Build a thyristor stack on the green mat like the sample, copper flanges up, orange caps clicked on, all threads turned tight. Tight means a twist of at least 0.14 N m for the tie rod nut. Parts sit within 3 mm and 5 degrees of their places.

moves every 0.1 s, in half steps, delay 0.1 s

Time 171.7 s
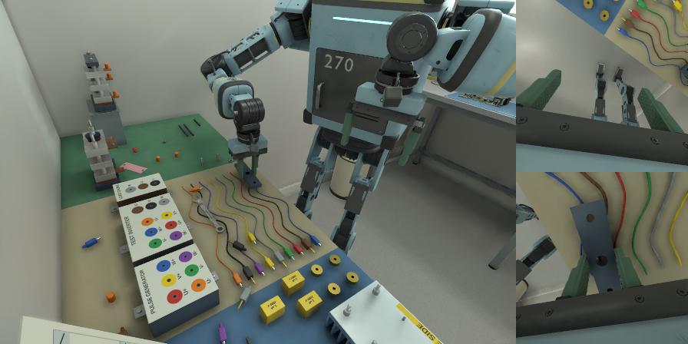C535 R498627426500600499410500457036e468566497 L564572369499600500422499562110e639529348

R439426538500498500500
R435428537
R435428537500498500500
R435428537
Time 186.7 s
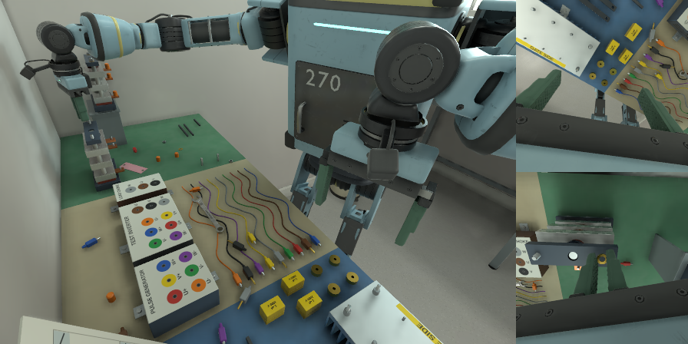C535 R376589432499600499427500569014e437536480 L542572318500600500422499563110e616529297

hold
R502502509
R505504515
R503502515
R502502511
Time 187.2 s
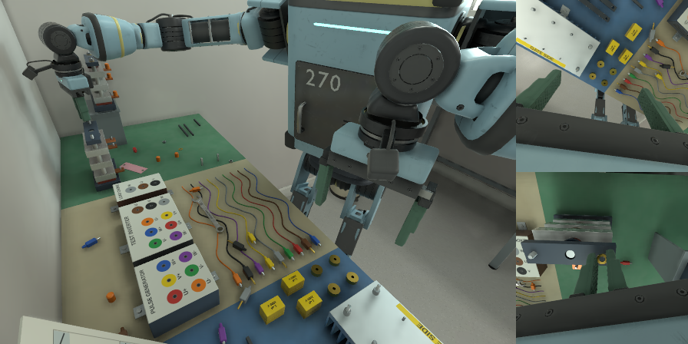C535 R376589434499600499428500569014e437536482 L542572318500600500422499563110e616529297

R503504507
R502504502
R500510500
R500518500
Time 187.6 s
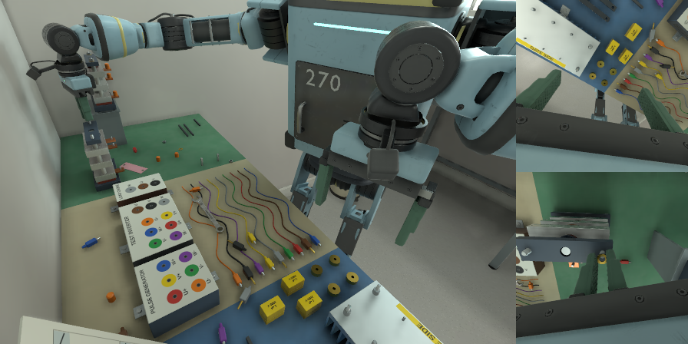C535 R377590435499600499428500569014e438536483 L542572318500600500422499563110e616529297

R500518500
R500516500
R500508500
hold
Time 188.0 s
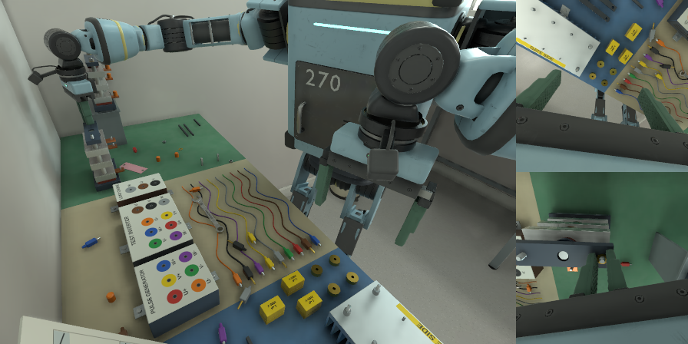C535 R376593435499600499428500569014e438537483 L542572318500600500422499563110e616529297

hold
R502502500500500500510
hold
hold
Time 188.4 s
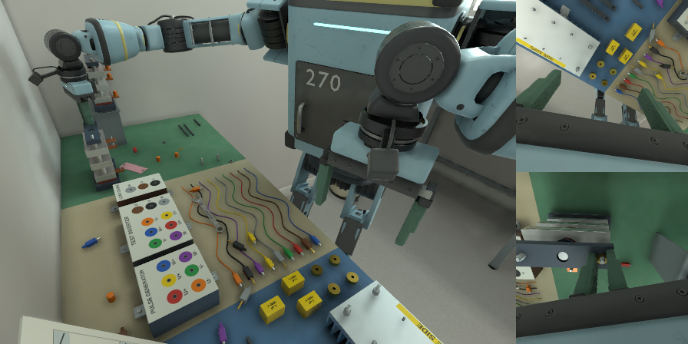C535 R376594435499600499428500569021e438537483 L542572318500600500422499563110e616529297

hold
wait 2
R502482500
R507466504500500498503
R519470514
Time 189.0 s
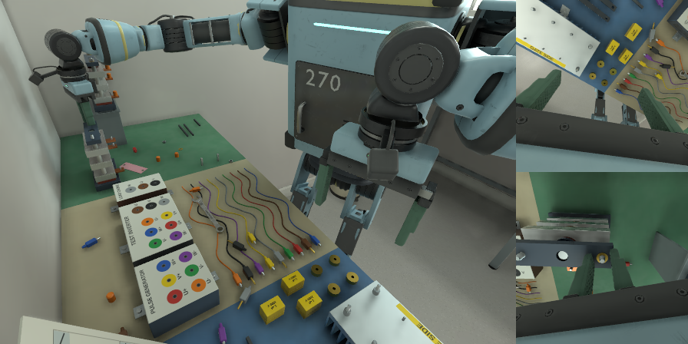C535 R377592435499600499427500569024e438537483 L542572318500600500422499563110e616529297

R536488524
R553512538
R567534549500500500500
R573550552
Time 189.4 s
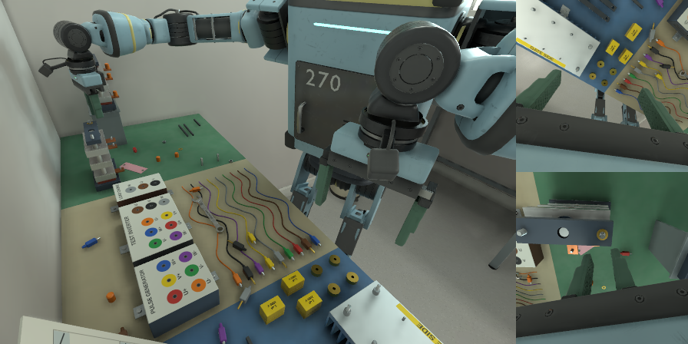C535 R384589440500600499428500569027e441533493 L542572318499600500422499563110e616529297

R573554550
R571556550
R571556550
R571556550
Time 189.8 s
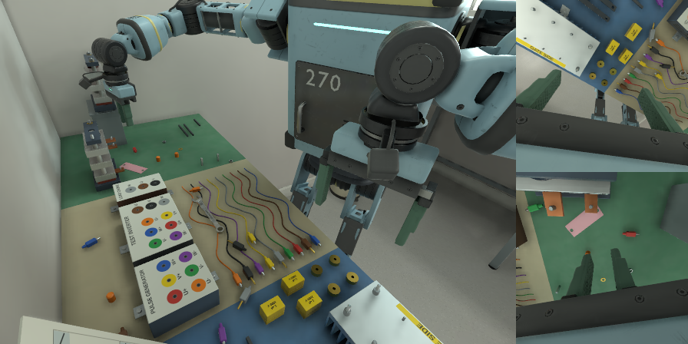C535 R400601452499600500427500569027e449523508 L542572318499600500422499563110e616529297

R571556550e526470530
R571556550
R569554550
R571556550
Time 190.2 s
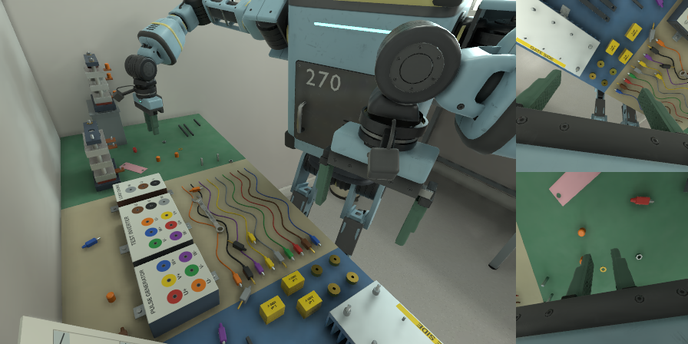C535 R416613462499600499428500569027e455516514 L542572318499600500422499563110e616529297

R564550544
R550538535
R534526524
R516514512
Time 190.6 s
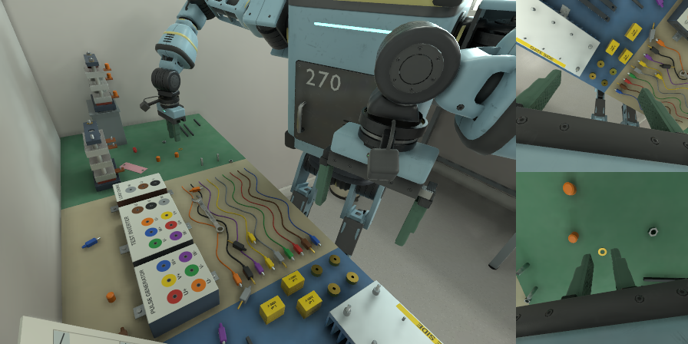C535 R429624472500600499427500569027e457512516 L542572318500600500422499563110e616529297

hold
R500500500
hold
R500502500
R500514500
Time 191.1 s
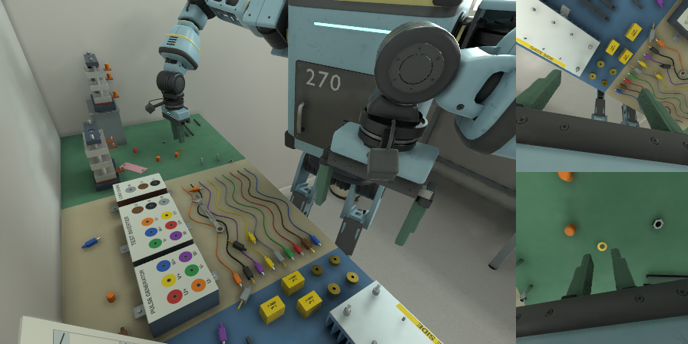C535 R432626473500600499427500569027e457512516 L542572318500600500422499563110e616529297

R500530500
R498540500
R498540500
R500530500
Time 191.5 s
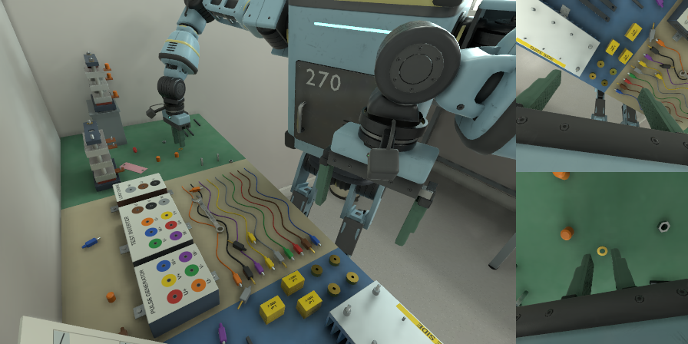C535 R431632473500600499427501569027e455516515 L542572318500600500422499563110e616529297

R500518500
R500508500
R500504500500500500474
hold
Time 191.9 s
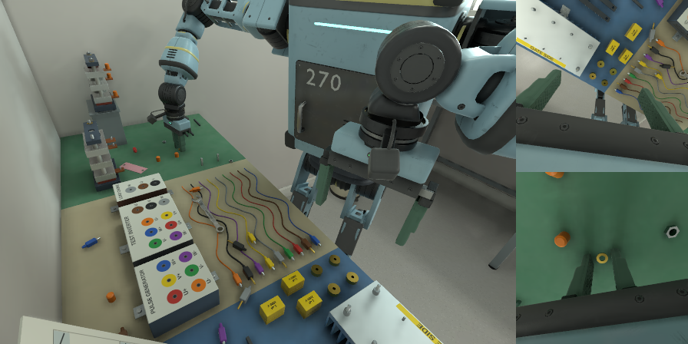C535 R431636473500600499428500569026e454519513 L542572318499600500422499563110e616529297

hold
hold
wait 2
R497486495
R491468486500502500500
